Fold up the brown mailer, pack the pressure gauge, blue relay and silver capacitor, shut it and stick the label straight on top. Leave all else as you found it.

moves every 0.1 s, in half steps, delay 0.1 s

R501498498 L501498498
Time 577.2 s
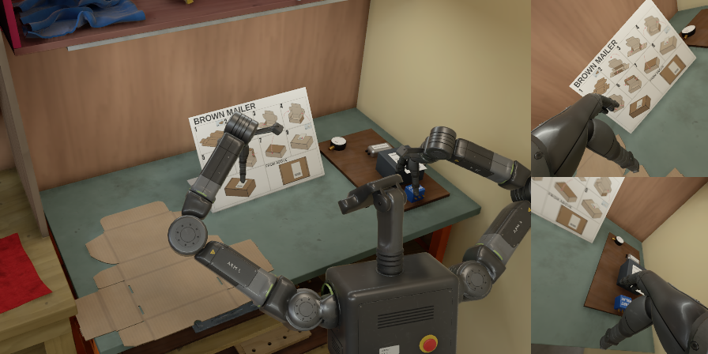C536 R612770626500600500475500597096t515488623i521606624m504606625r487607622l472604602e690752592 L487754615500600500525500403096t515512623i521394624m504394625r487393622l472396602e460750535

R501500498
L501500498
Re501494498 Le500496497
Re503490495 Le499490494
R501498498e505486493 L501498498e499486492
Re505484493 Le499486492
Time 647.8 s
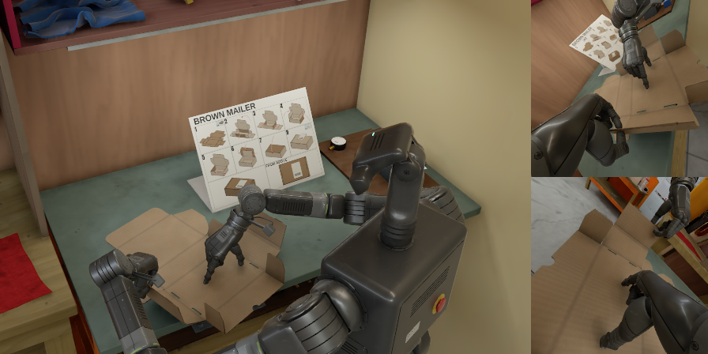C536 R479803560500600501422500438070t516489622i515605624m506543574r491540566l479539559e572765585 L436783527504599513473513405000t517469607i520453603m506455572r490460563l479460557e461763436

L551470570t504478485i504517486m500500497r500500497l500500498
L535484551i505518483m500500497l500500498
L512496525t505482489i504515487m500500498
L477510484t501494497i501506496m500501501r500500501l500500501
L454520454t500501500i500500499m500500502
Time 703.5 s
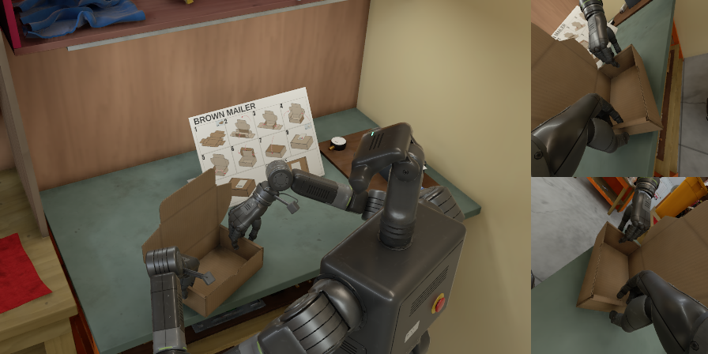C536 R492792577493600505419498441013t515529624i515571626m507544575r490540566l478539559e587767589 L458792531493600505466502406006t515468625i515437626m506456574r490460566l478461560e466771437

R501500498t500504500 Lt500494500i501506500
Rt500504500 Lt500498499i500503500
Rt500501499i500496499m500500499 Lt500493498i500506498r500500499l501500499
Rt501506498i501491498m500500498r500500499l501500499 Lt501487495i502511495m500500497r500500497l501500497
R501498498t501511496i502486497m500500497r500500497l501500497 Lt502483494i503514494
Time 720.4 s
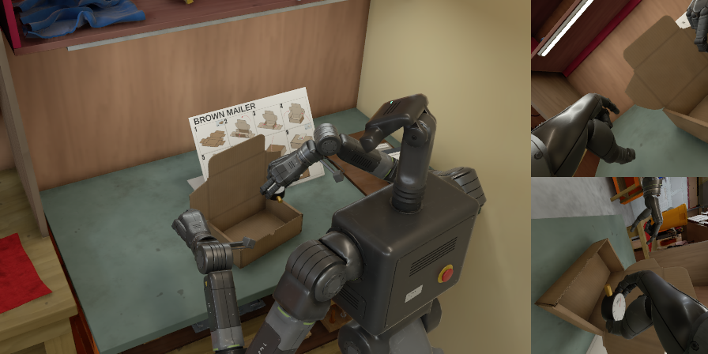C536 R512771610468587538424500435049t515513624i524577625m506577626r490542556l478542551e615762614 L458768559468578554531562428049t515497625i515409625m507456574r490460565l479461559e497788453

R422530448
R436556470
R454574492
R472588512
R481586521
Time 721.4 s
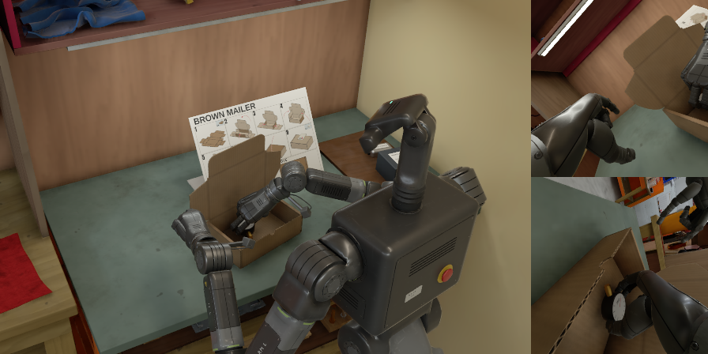C536 R493800604467587537426500433049t515513624i524577625m506577626r490542556l478542551e600771604 L458768559469578554531562428049t515497625i515409625m507456574r490460565l479461559e497788453

hold
hold
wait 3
R503498502
R505498503
hold
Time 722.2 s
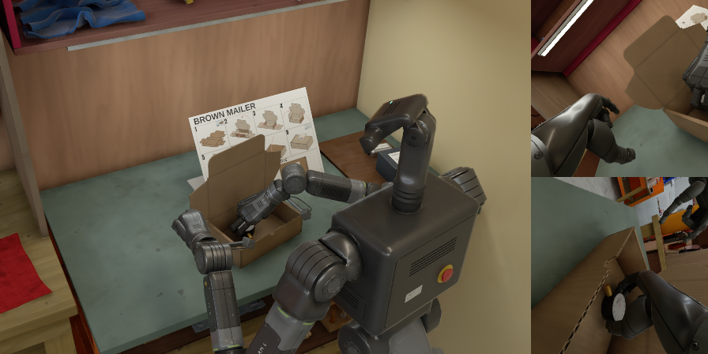C536 R493801604467587537426500433049t515513624i524577625m506577626r490542556l478542551e601771604 L458768559469578554531562428049t515497625i515409625m507456574r490460565l479461559e497788453

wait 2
Rt500517497i499492499m500490497
Rt500506500i500497500m500497500
Rt500499500i500501500m500501500
Rt500499500
Rt500499500i500502500m500502500
Rt500498500i500503500m500502500
Rt500495500i500506500m500507500r500499501l500499501
Rt500495500i500507500m500508500r500497503l500498504
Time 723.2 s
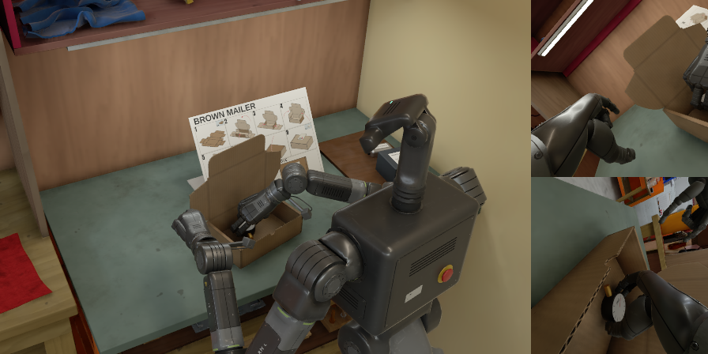C536 R493800604467587537426500433055t515510624i524580625m506579626r490542556l478542551e601771604 L458768559469578554531562428049t515497625i515409625m507456574r490460565l479461559e497788453

Rt500497500r500499506l500499503
Rr500499505l501498503
R503496500t500501500l501499504
R503474500r500500502l501499504
R502450501r500500502l500501503
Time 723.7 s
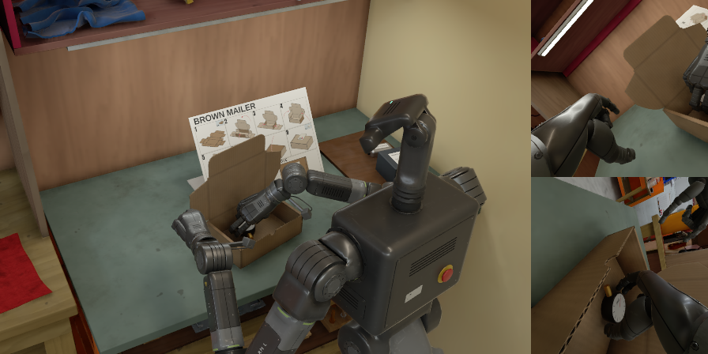C536 R493800604467587537426500433066t515506624i524587625m507587626r490540562l479539556e601771604 L458768559469578554531562428049t515497625i515409625m507456574r490460565l479461559e497788453

R502428501r500500502l500500502
R504418498t500497500i500503500m500503500r500500502
R516416491t500495500i500505500m500505500r500500502
R533422484499500502500
R550430488498504503500
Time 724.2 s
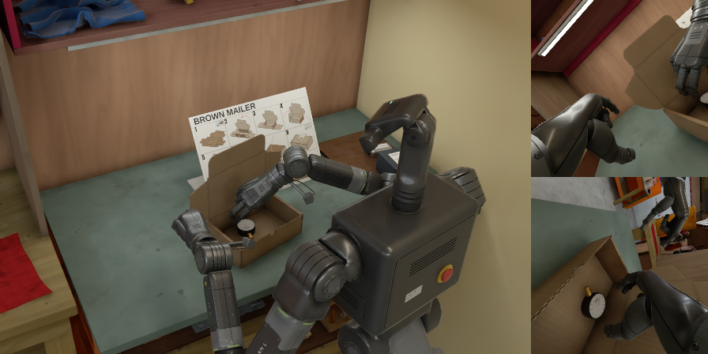C536 R494784603467587537426500433070t515504625i524589625m507590626r490540565l478539559e599766608 L458768559469578554531562428049t515497625i515409625m507456574r490460565l479461559e497788453

R560436501495514507500
R571452520489536516500e566522500
R577468539482556526500
R583482556475568532500
R583488566476570534500
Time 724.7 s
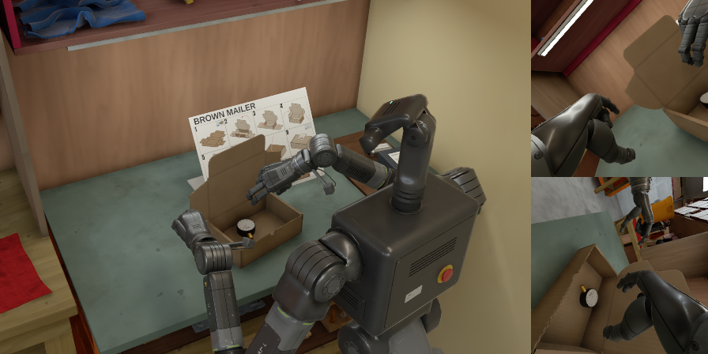C536 R509770605465586538414487451075t515502625i524591625m507592626r490540566l478539560e612768609 L458768559469578554531562428049t515497625i515409625m507456574r490460565l479461559e497788453

R586494572476570534500
R588496576477572533500
R593496580477572533500e569550429
R596496579477572533500
R603496577477572533500
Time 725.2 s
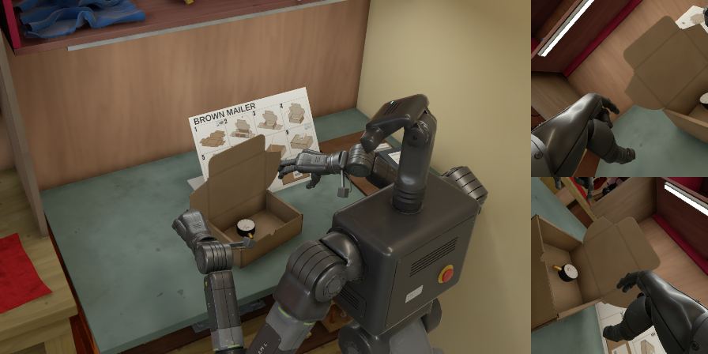C536 R531768623465584542411456512075t515502625i524591625m507592626r490540566l478539560e635780597 L458768559469578554531562428049t515497625i515409625m507456574r490460565l479461559e497788453

R607496570477572533500
R617498560477572533500
R625498548475572532500
R627498535475572532500
R630498527475572532500
